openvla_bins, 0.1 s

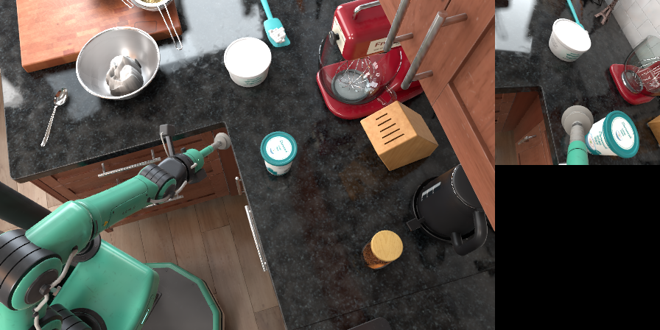R -62 -61 1130, 45 -36 81, 81 -21 -55, 40. Camera 1184, -5 -36 -93

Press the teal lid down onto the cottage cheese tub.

141 128 129 118 123 136 255
